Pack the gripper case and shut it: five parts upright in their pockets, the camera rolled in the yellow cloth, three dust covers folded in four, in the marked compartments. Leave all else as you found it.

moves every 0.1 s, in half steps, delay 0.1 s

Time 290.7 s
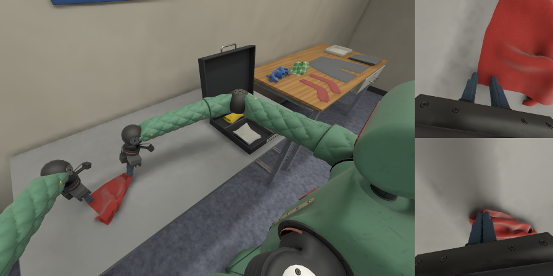C544 R415686378475594479564500423002e546620438 L378694349506599509582500443024e413606227

hold
hold
hold
L503498499
L503500499500500500497
L506500499
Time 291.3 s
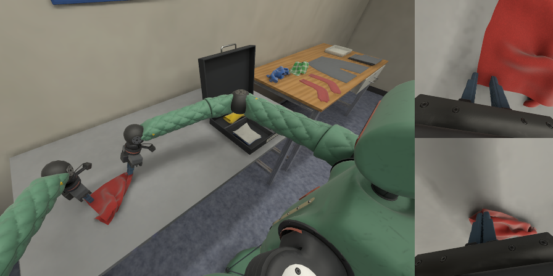C544 R415686379473594478564500423002e547621439 L378695349506599509582500443024e413606227

L507500497500500500504
L507500497500500500506
L507500497500500500504
L507500497
L507500497500500500497
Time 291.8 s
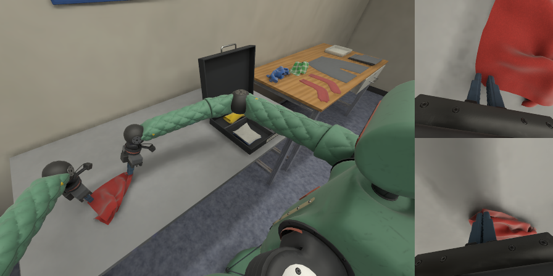C544 R415686379474594478564500423002e547621439 L379695349506599509582500443012e413606227

L508500495
L508500495500500500497
L508500495
L507500497
L508500495
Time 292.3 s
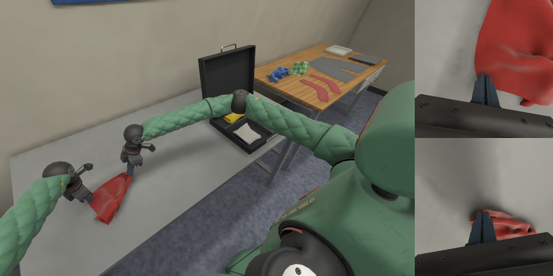C544 R415686379474594478564500423002e547621439 L380695348506599509582500443001e413606226

L508500495
hold
hold
hold
R504494501501500498500 L504494498500502500500
R509492501504500498500 L502486497501504498500
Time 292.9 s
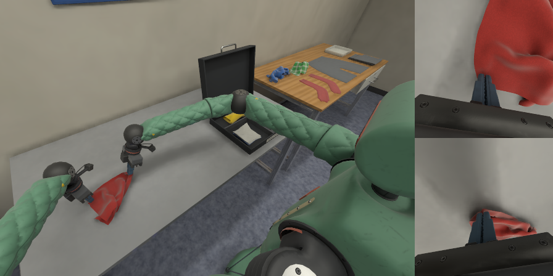C544 R415686379474594478564500423002e547621439 L381695348506599509582500443001e413606225

R513486502506500494500 L498472496501510498500
R515482503507500493500 L494460494501514498495
R517478504508500491500 L495454492502516497500
R518478505509500489500 L495452492502516497500
R519472503508500488500 L500450493501516498500
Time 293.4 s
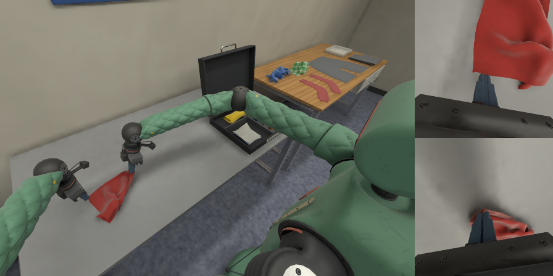C544 R418683379480597484564500423002e545615438 L379686346509599510575499434000e414605223

R521462501505500492500 L504444493501514498500e499490504
R524452496503500495500 L511440490e501484503
R525444495504498498500 L517440489500506500500
R525438495504498498500 L521436490500506500500
R523440494502500497500 L521438490500506500500
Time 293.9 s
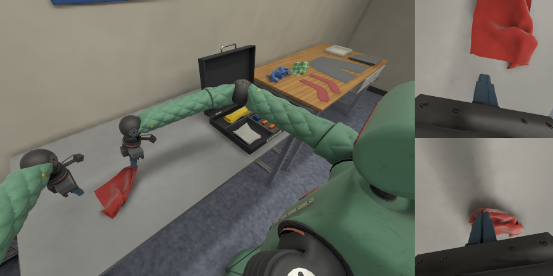C544 R423672379485598488564500423002e546608439 L381673344511599510569500428000e415602220

R522440493502500497500 L520440491500506500500
R523442491502500497500 L520438491500506500500
R523442494502500497500e497468493 L520438491500504500500
R527440496502500497500 L523438491500504500500
R529438495502500497500 L526436493500504500500
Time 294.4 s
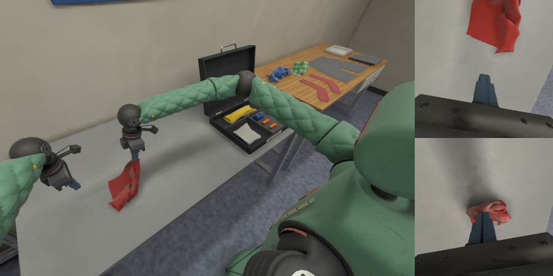C544 R429656377488599490564500423002e549596440 L386656342511599509565500424000e417600215

R531442496 L528440494500504500500
R530444498 L531442496e501484503
R532444499 L532444499500502500500
R534444499 L532444499
R538444501 L536446500
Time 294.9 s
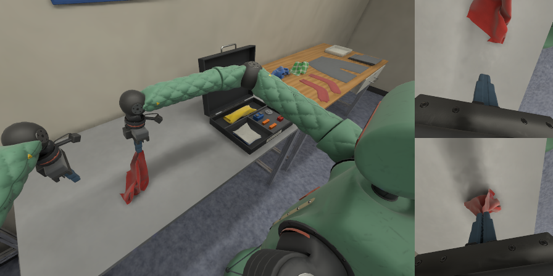C544 R437641377489599491564500423002e555588443 L393642341511599509564500423000e418596213

R538446501 L537444498
R538446501 L538444501
R536446500 L536446500
R536448500 L536446500
R536448500 L536448500e500478512
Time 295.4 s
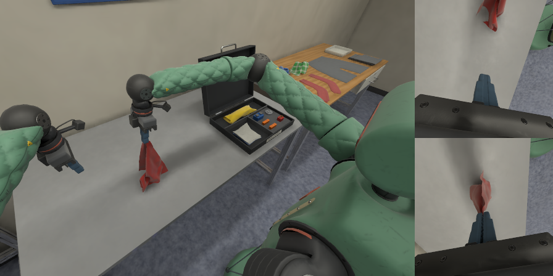C544 R446628377489599491564500423002e561581446 L402628341511599509564500423000e419594213

R535452501 L533452500e500478512
R528460501 L528460501e497490512
R519474500 L517474499e496496514
L507488500
hold
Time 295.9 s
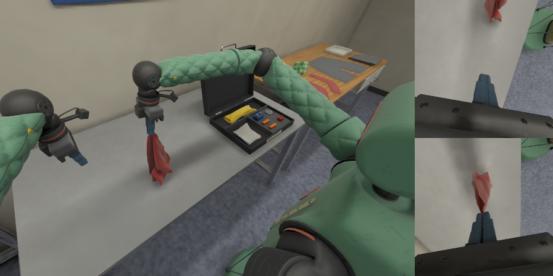C544 R451620377489599491564500423002e565577447 L407620341511599509564500423000e419591213

R503496499
hold
L506496499
hold
L506496499
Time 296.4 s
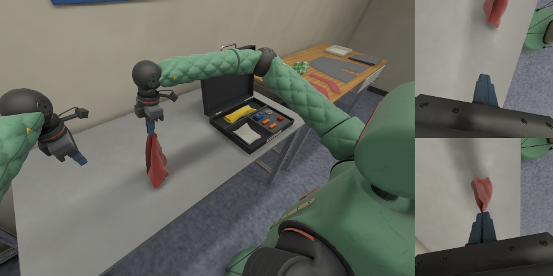C544 R451620377489599491564500423002e566577447 L407620341511599509564500423000e419591213

R504498501
L504496501
L504496501
hold
hold
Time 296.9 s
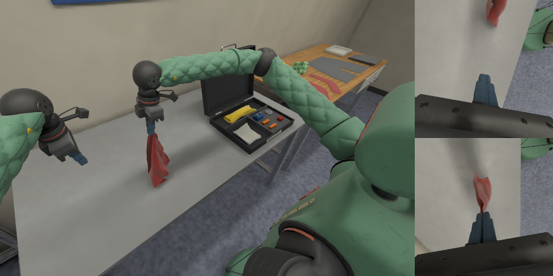C544 R451620377489599491564500423002e566577447 L407620341511599509564500423000e419591213

hold
hold
hold
hold
hold
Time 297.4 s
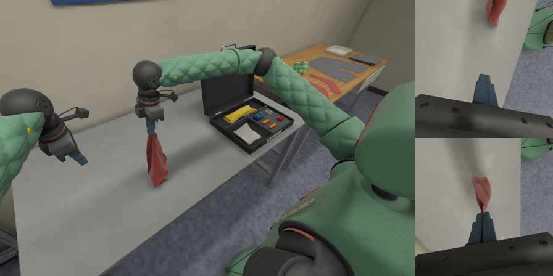C544 R451620377489599491564500423002e566577447 L407620341511599509564500423000e419591213

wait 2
L506508502504500498510
L509522504507500493500
L514542507511500486500
L520558513518500480517
R503496499 L523570515521500475500
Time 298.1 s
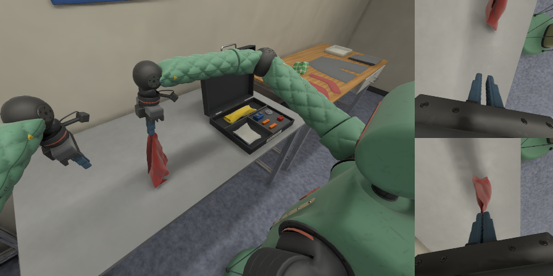C544 R451620377489599491564500423002e566577447 L409627342518597515564500423018e420596210

L522572517522500474508
L524572518523500472500e503530485
L526570519523500472505
L528564523522500474500
L532560528521500475503
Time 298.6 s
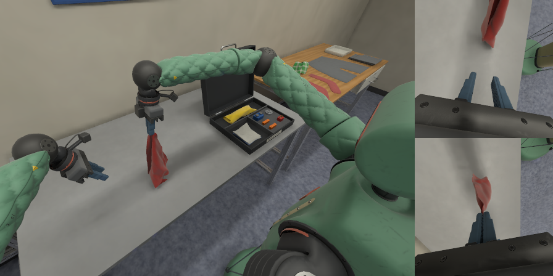C544 R451620377489599491564500423002e566577447 L415646347541585533563500423031e421604205

L533552531520498477500
L535548535520498477500
L536544536520500477500
L538542537519500479505
L537542538519500479500e486514532
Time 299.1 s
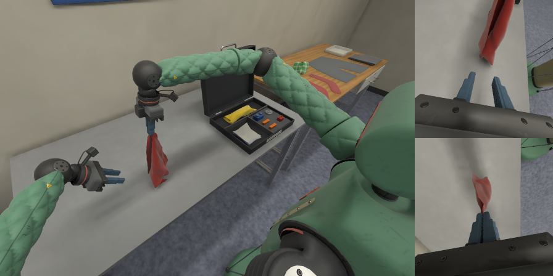C544 R451620377489599491564500423002e566577447 L422659355556569546564499423034e420608207

L535538537518500480500
L526528526514500485500
L517516514508498491500
L510506507
hold
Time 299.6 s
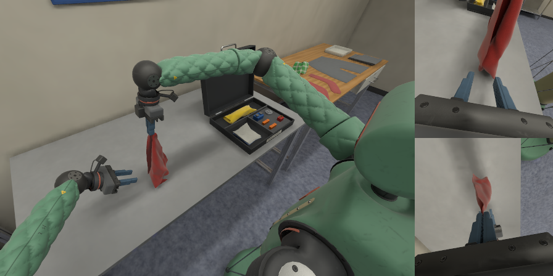C544 R451620377489599491564500423002e566577447 L429669363565554554564500423039e418612211

hold
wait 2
L503496499
hold
L500496500
hold
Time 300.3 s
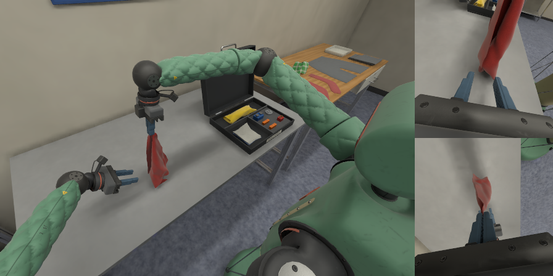C544 R451620377489599491564500423002e566577447 L429669363565554554564500423039e418612211

hold
hold
L508498503504498498500
L510502507505496496500
L515506510507490493500
L521508516512484489497
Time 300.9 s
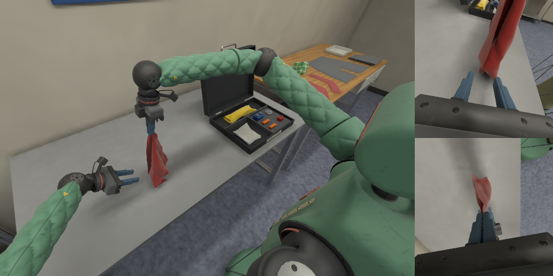C544 R451620377489599491564500423002e566577447 L431670365564550558567500426039e418613211

L524512518513482487500
L523512520513482487500
L522512521513484487500
L524512522512486489500
L524510522
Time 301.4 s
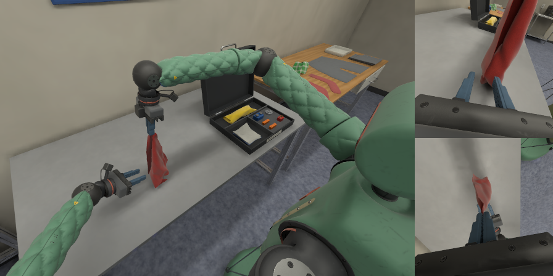C544 R451620377489599491564500423002e566577447 L436674370560535572577500436036e418618210

L520508520503496499500
L520506520
L522506521
L522506521e487502535
L519506519
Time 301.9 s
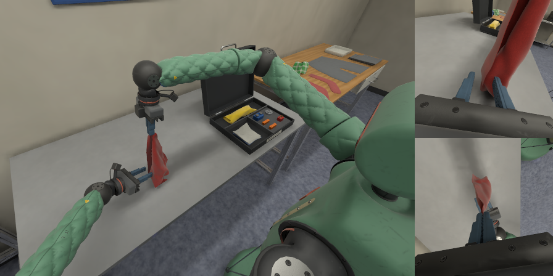C544 R451620377489599491564500423002e566577447 L441677376559534573578500438036e417619215

L513502513
L511500509
hold
L504498501
hold
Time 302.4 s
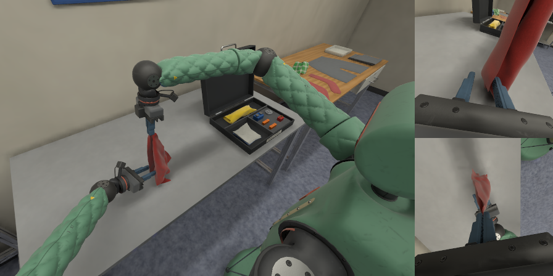C544 R451620377489599491564500423002e566577447 L443678378559534574578500438036e416619217

hold
hold
hold
hold
hold
hold
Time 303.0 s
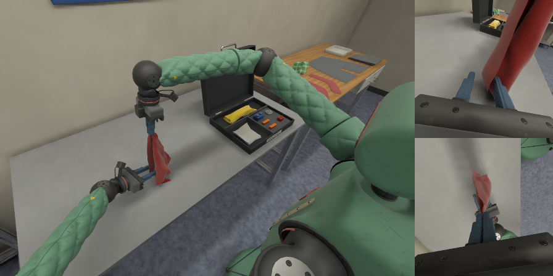C544 R451620377489599491564500423002e566577447 L443678378559534574578500438036e416619217

hold
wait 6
L507496500500500500494
L512498500500500500484
L512498500
L510498499500500500473
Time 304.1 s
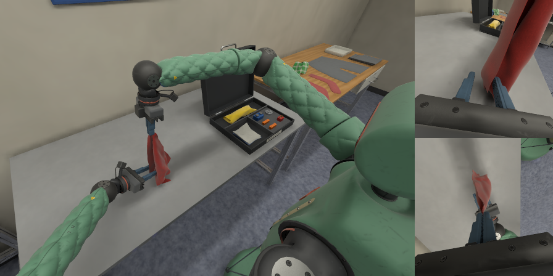C544 R451620377489599491564500423002e566577447 L444678378559534573578500438036e416619217

L510498499
L509500501
L506498502
L504496501500500500497
hold
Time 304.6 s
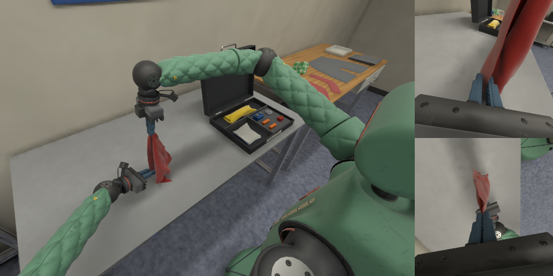C544 R451620377489599491564500423002e566577447 L445678378559534574578500438002e416620217

hold
hold
hold
hold
hold
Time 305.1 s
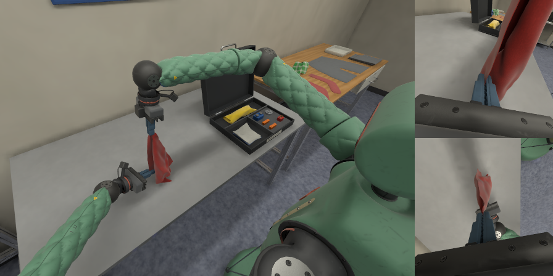C544 R451620377489599491564500423002e566577447 L445678378559534574578500438002e416620217

hold
hold
hold
hold
hold
hold
